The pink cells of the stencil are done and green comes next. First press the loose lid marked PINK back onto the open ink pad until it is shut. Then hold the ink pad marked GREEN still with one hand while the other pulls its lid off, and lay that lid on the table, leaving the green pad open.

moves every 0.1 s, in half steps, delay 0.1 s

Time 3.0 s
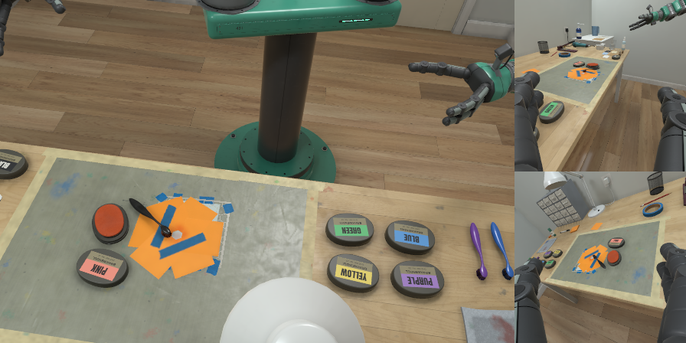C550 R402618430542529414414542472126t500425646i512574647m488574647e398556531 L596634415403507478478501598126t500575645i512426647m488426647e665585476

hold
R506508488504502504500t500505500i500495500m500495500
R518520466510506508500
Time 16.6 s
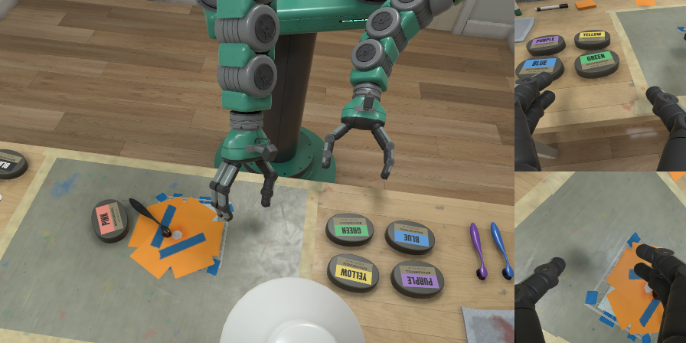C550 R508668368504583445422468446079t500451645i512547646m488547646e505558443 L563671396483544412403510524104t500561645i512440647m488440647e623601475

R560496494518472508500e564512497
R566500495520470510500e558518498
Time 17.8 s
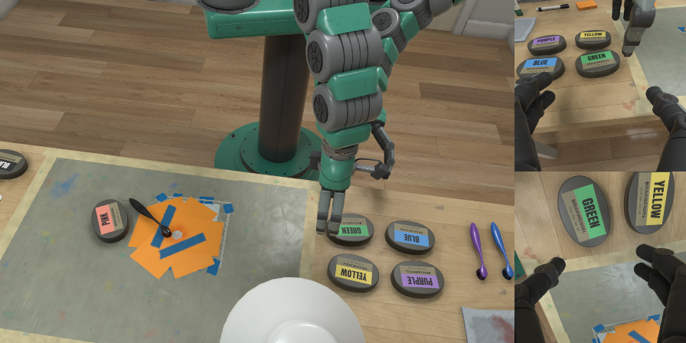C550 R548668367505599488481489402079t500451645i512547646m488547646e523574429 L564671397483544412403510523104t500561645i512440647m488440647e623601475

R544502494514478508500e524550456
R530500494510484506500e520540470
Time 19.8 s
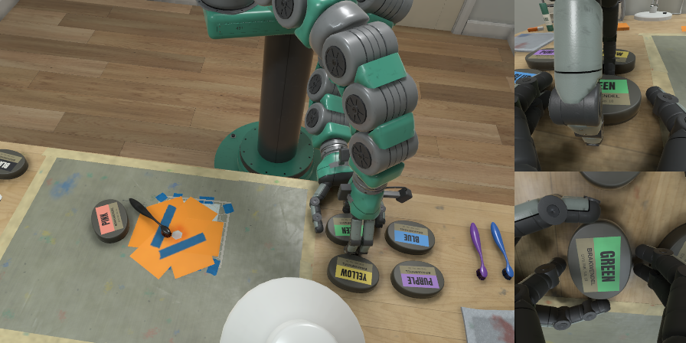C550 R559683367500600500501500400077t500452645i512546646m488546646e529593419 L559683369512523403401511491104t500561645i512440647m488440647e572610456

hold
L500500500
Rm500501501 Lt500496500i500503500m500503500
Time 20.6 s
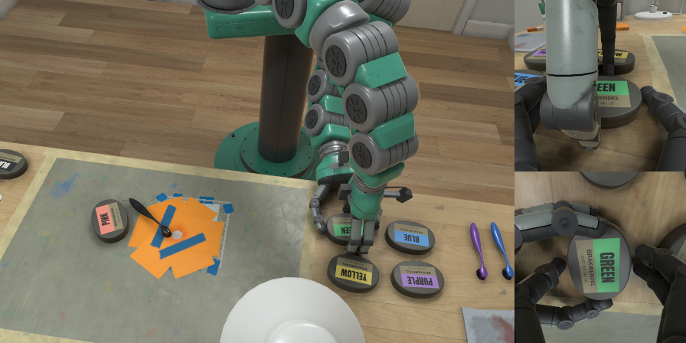C550 R560683367500600500501500400077t500452645i512546646m488546647e529593419 L558683369512523403401511491088t500554645i512453647m488446646e571610456

Rm500502500 L498500498t500485501i500510500m500515501
L496500498t500470498i500518498m500526499
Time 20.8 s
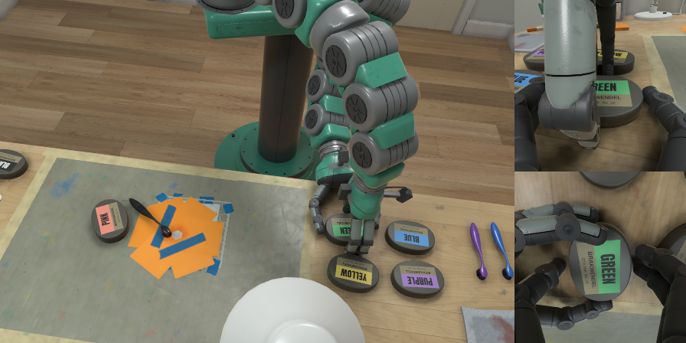C550 R560683367500600500501500400077t500452645i512546646m488546647e529593419 L558683369512523403401511491086t500555646i512456647m488447647e571610456

L496500500t500466496i500522497m500528498
Lt500466495i500521496m500536496
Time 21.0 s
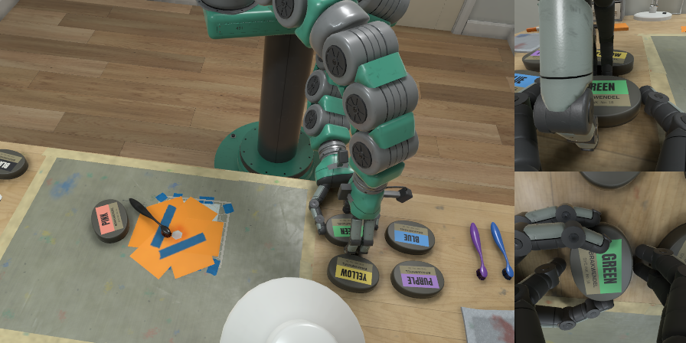C550 R560683367500600500501500400077t500452645i512546646m488546647e529593419 L558683369512523403401511491076t500550646i512469645m488444646e570610456

Rm500502499 Lt500466494i500515497m500541495
Lt500467493m500545494
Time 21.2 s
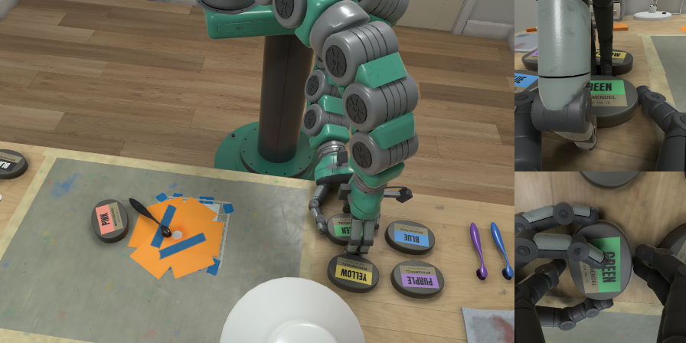C550 R560683367500600500501500400077t500452645i512546646m488546647e529593419 L558683369512523403401511491071t500548646i512478644m488443646e570610456

hold
Rm500501500 L500498500t500469494i500501500m500541496
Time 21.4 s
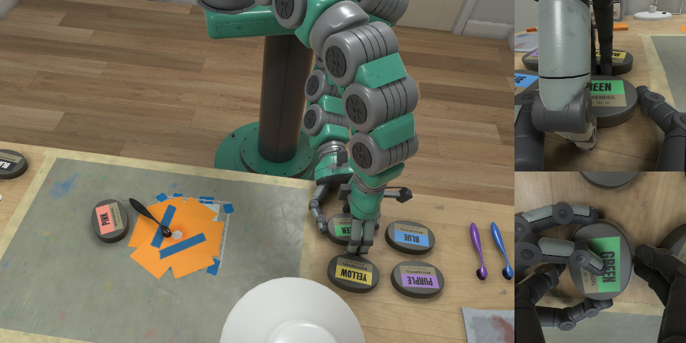C550 R560683367500600500501500400078t500452645i512546646m488547646e529593419 L558683369512523403401511491067t500547646i512483643m488442646e570610456

Rm500499500 L500496500t500472496i500499501m500540497
L500494500t500475496i500496501m500538497
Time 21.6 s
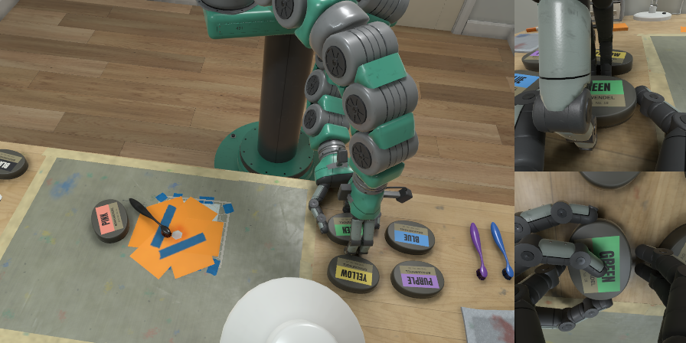C550 R560683367500600500501500400078t500452645i512546646m488548646e529593419 L558682369512523403401511491067t500546645i512483643m488441645e570610456

L500494500t500478497i500495501m500537498
Lt500479497i500495501m500535498
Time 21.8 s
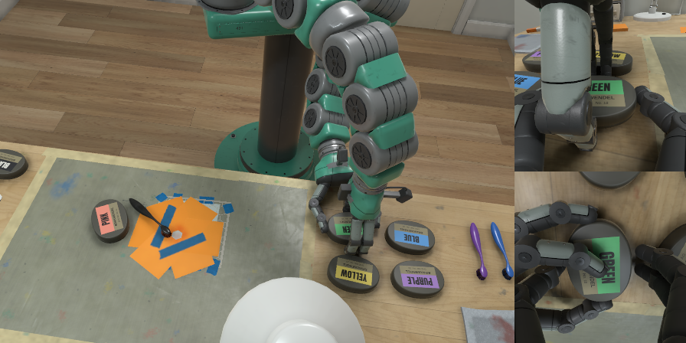C550 R560683367500600500501500400077t500452645i512546646m488547646e529593419 L558682369512523403401511491068t500546645i512481643m488441645e571610456

Lt500480498i500496501m500535499
Lt500479498i500498501m500541497
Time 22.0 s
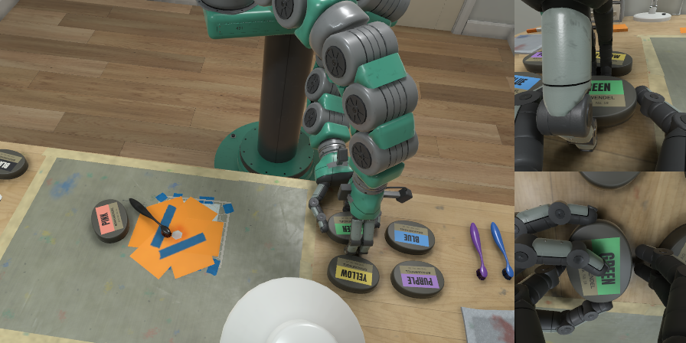C550 R560683367500600500501500400077t500452645i512546646m488547646e529593419 L558682369512523403401511491070t500547645i512478644m488441646e571609456

Lt500477497i500501500m500542497
Rt500502500i500497500m500496500 Lt500470495i500506498m500546495
Rt500508500i500491500m500491500 Lt500466493i500509497m500548493
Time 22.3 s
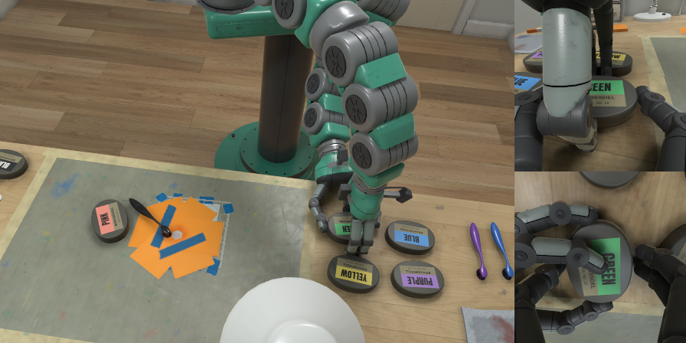C550 R560683367500600500501500400077t500452645i512546646m488547646e529593419 L558682369512523403401511491070t500547645i512478644m488442646e571609456

Rt500511500i500488500m500487500 L500498500t500463492i500510497m500551492
Rt500511500i500489500 Li500506498
